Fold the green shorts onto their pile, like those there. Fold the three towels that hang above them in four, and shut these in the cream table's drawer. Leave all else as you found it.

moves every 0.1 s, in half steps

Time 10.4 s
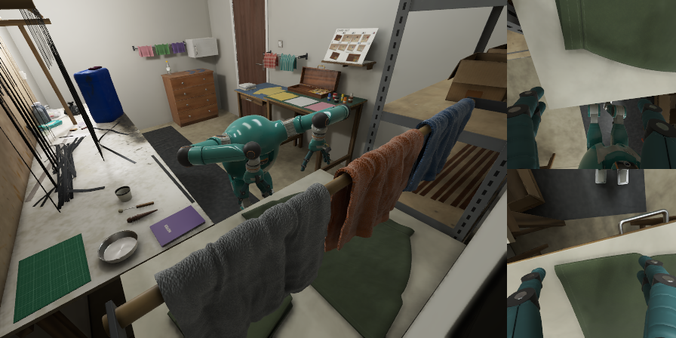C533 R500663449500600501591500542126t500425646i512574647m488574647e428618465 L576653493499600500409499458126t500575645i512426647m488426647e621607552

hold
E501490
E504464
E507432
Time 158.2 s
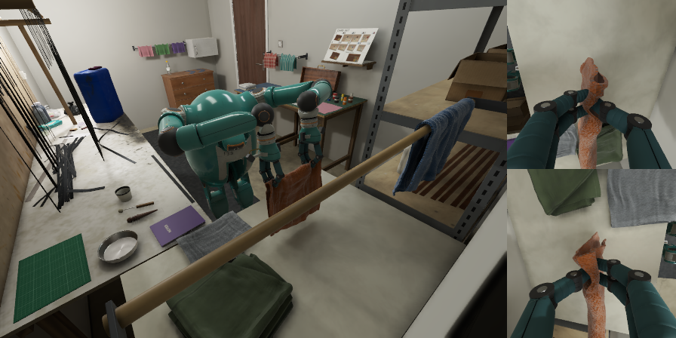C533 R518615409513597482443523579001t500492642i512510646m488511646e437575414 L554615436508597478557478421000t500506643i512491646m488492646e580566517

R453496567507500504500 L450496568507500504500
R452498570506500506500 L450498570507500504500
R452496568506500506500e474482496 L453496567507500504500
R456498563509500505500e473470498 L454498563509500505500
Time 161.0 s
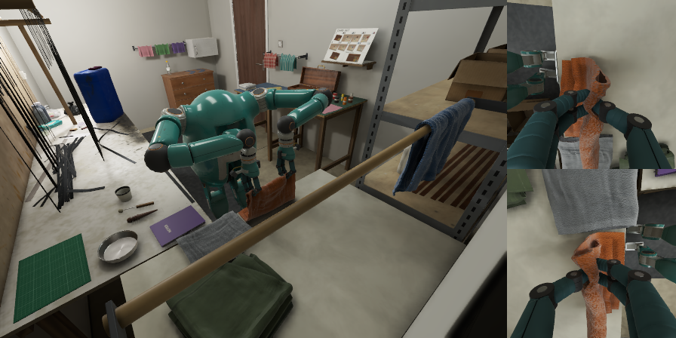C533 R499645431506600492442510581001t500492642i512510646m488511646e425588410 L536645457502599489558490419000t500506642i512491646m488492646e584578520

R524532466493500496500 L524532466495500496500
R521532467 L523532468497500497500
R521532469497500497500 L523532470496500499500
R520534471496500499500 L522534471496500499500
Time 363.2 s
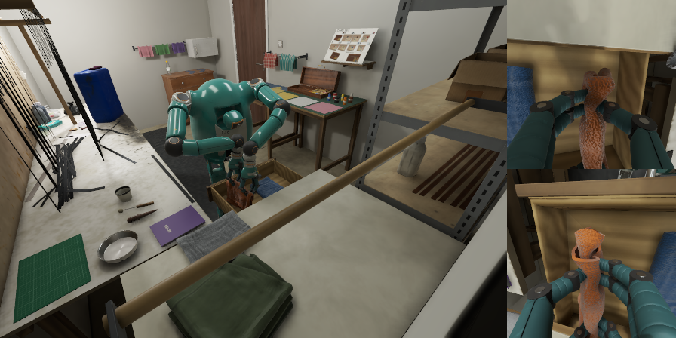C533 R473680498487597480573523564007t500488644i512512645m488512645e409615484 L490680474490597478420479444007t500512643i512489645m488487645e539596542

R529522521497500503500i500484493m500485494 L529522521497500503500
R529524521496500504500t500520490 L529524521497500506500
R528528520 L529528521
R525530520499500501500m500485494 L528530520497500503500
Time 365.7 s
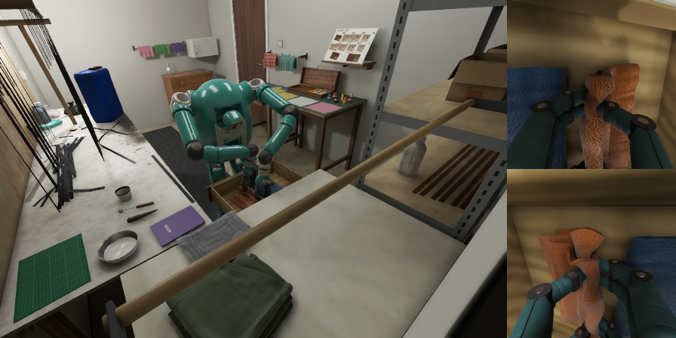C533 R488699509484596478572527564006t500488644i512512645m488511645e428628495 L505699484487596475421475444007t500512643i512489645m488488645e552606551

R506502505 L504502504499500504500
R507500507497500503500 L509502505497502506500
R504500504497500503500 L507502504
R504500504497500503500m500485493 L504500504497500503500
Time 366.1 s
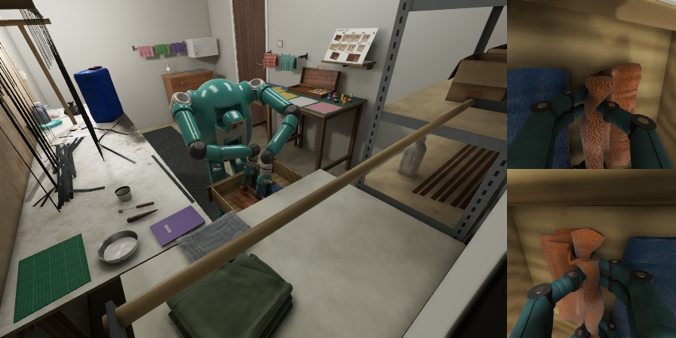C533 R489700510482595476571530563006t500488644i512512645m488511645e431628496 L506700485484595474421471445007t500512643i512489645m488488645e554607553

R504500504t500519491i500485494m500486494 L503500503
R504498504499500501500t500514494i500489496m500490496 L504498501499500501500t500486494i500511496m500512496
Rt500502499i500500499m500500499 L504498501t500499499i500500499m500501499
R501498501499500501500t500493501i500506501m500507501 L503498503499500501500t500507502i500493501m500494501
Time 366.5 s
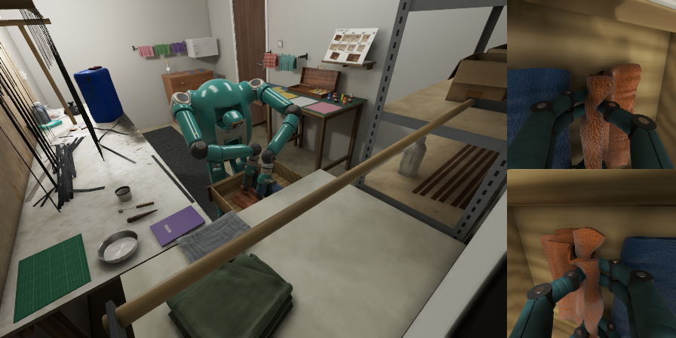C533 R489699510481595475571531563010t500486644i512513646m488513646e433628497 L507699486483595473422470445010t500514644i512487646m488486646e556607554

R503498503t500493501i500507501m500507501 L503498503t500508502i500492501m500493501
R504498501t500490501i500509501m500509501 L503498503t500510502i500491501m500492501
R504498501t500492501m500506501
Ri500505500m500505500 L501498501t500505500i500495500m500495500
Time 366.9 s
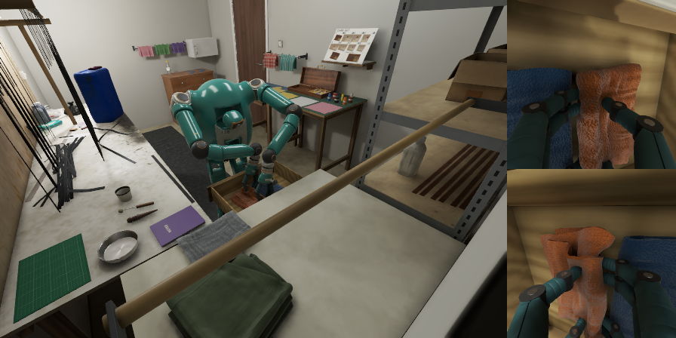C533 R490699511480595475571532563029t500476646i512522647m488522647e434628497 L508699486482594472422469446029t500524646i512478647m488478647e557607555

R503498503t500497500i500503500m500504500 L503498503
Rt500497500i500503500m500504500 Lt500503500i500497500m500497500
R503498503t500497500i500504500m500504500 L503500503t500503500i500497500m500497500
R503498503t500497500i500504500m500504500 L503498503t500504500i500496500m500496500
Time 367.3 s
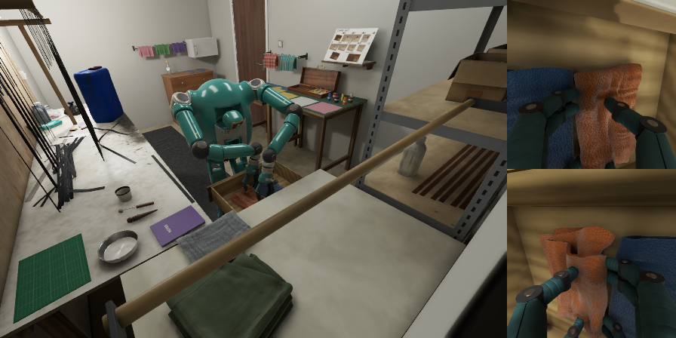C533 R491699511480595475571532563036t500473646i512526647m488526647e434628498 L508699487482594472422469446035t500527646i512475647m488475647e557606555

R504496501t500497500 L504496501
R506494503501500499500i500502500 L506494503501500499500i500497500m500497500
R507492504504500496500t500498500i500502500m500502500e500492494 L506492505504500496500t500502500m500498500
R507488507505500494500 L509486508505500494500
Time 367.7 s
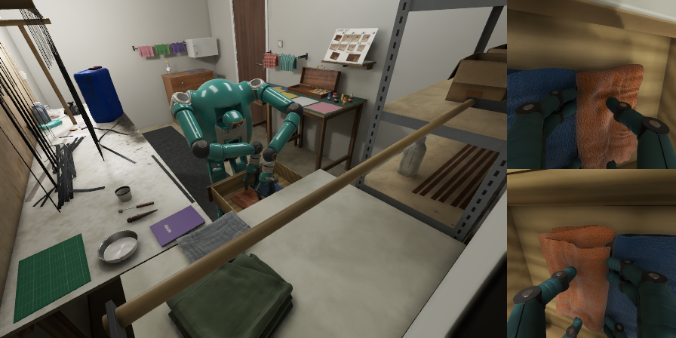C533 R492697512482596476572529563041t500470646i512529647m488529647e435627497 L510697488484595474421472445041t500530646i512471647m488472647e558605556

R509482508505500494500t500499500i500502500 L509482508505500494500i500498500m500498500
R509480508505500494500t500499500 L510480507504498493500
R509478505504500493500 L509478505504498493500i500499500
R507476504504500493500 L506476505507500493500
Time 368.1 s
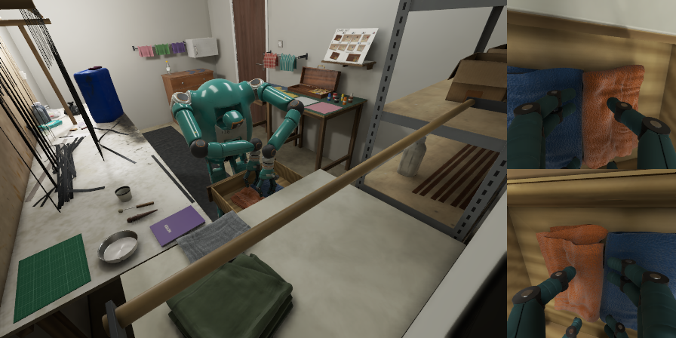C533 R494693514487597480573523564043t500469646i512530647m488529647e434625496 L512693489489597477420478444043t500530646i512470647m488470647e559601555

R504474501505500494500t500499500m500501500 L504474504507500493500t500501500
R503470503507500493500 L503470503505500494500
R503468503505500491500 L504468501504500493500
R503466503504500493500 L503464500505500491500
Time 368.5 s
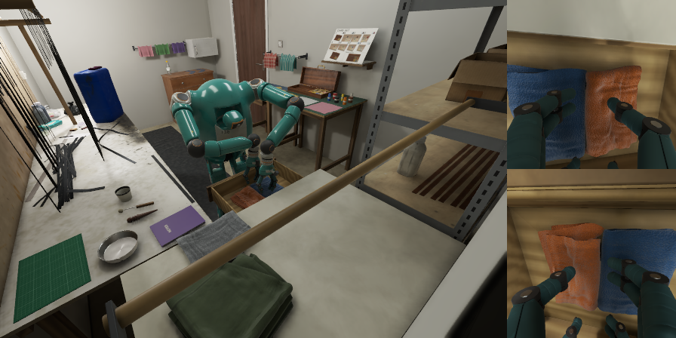C533 R495686514493598484574516565044t500469646i512530647m488530647e431623493 L513686490495598481419484443044t500531646i512470647m488470647e558596554

R503462503505500494500i500501500 L501462501507498493500i500499500m500499500
R501458501507500493500 L501458501507498493500e492462490
R503456500507500493500 L501456501507500493500
R501454501507498493500 L500452500507500493500
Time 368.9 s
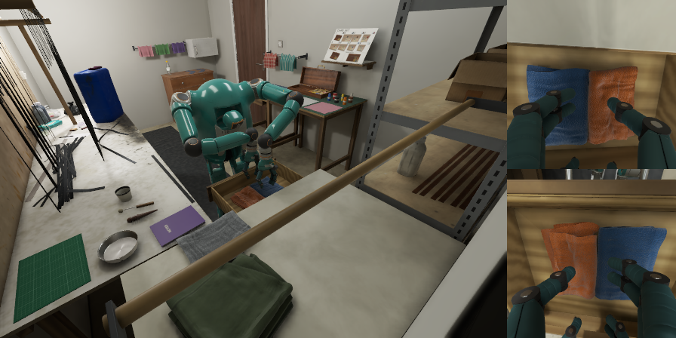C533 R496677515498599488575509566045t500469646i512531647m488530647e429620491 L513677490500599485419492442045t500531646i512469647m488469647e557588552

R500454500504498493500 L500454500505500494500
R500470500 L500470500
L500490500501500499500
hold
hold
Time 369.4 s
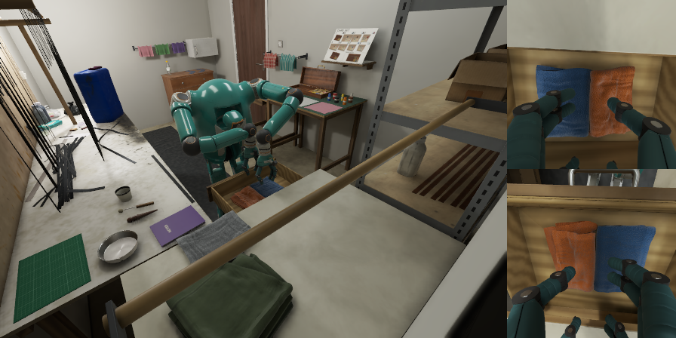C533 R496672515501599489574507567045t500469646i512531647m488530647e427618489 L513672490503599487419495442045t500531646i512469647m488469647e556584551

R498498496 L503498500
R498494490501500499500 L506492500
R498486482 L514484499501500499500
R496482475503500500500 L523478499
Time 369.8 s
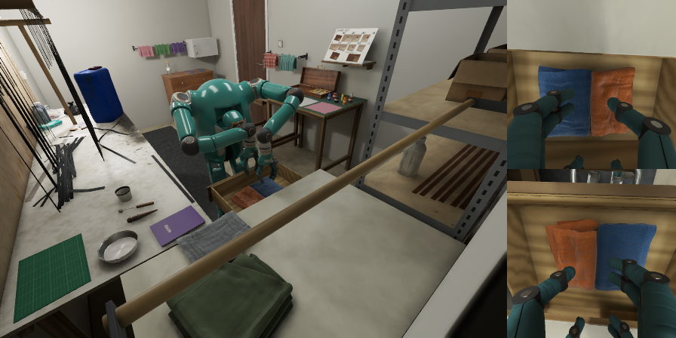C533 R495670513501599490574506567045t500469646i512531647m488530647e426617488 L515670490503599488419495442045t500531646i512469647m488469647e556583552

R494476462503500500500 L533472500501500499500
R493474454504498498500 L540468501503498497500
R494474449503498497500 L547468502
R496474445503498497500 L550470502504500498500
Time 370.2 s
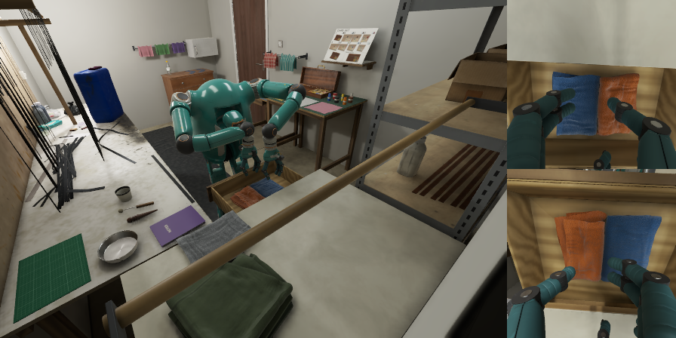C533 R494665503503600492574503567045t500469646i512531647m488530647e421613485 L523663490505599489419497441045t500531646i512469647m488469647e560579555

R498478442 L554474503504500498500
R500484443503500500500 L557476503504500498500
R501490442503500500500 L560480505
R504492439 L563482505
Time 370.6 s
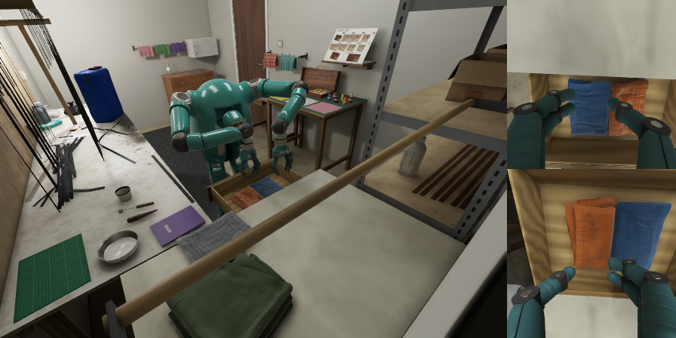C533 R494661491503600495573501568045t500469646i512531647m488530647e418609484 L535658491506599492419500441045t500531646i512469647m488469647e565577560

R505492437500498500500 L567484506
R508494434 L571484508501498501500
R511494431 L576486509
R512496433501500501500 L578488509
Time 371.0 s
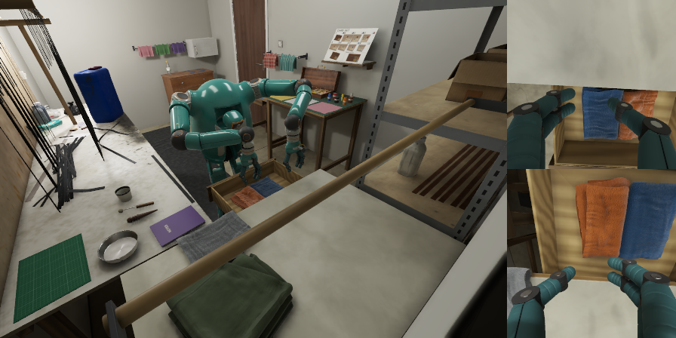C533 R496660477504600495573501569045t500469646i512531647m488530647e419606483 L551655493505600492420499441045t500531646i512469647m488469647e570576566

R513496431 L580490510
R515496433500498500500 L578492509501498499500
R512498441 L570494509
R512498451 L556496507
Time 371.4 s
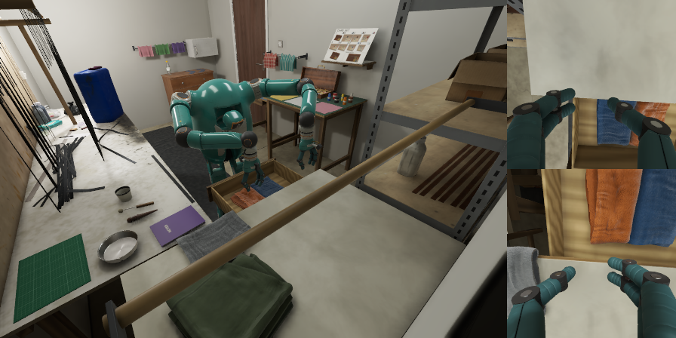C533 R499659462503600496572501569045t500469646i512531647m488530647e425603484 L567653494506600493420500440045t500531646i512469647m488469647e573577571

R508500467 L539498505500500500500
R506500481 L524498503
R502500491500500500500 L513500501
hold
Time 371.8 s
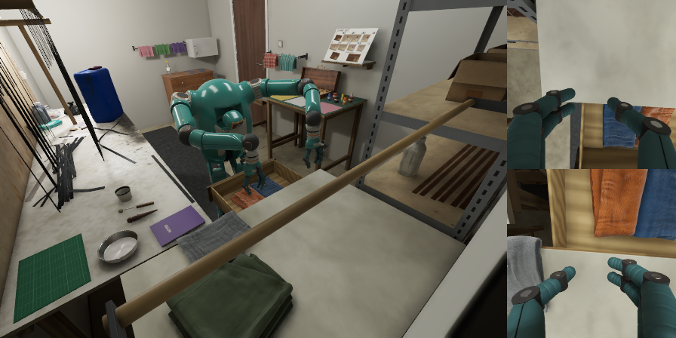C533 R501659457503600496572501569045t500469646i512531647m488530647e428602485 L573653495505600493420500440045t500531646i512469647m488469647e574577572

hold
hold
B501499500
B504494500
B508487499
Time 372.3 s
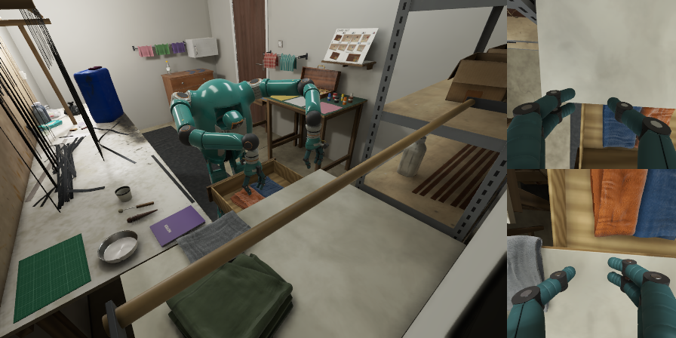C533 R500659457503600496572501569045t500469646i512531647m488530647e427602484 L573653495505600493420500440045t500531646i512469647m488469647e574577571

B512480498
R497504495 B516475498
B519470498
B521467498
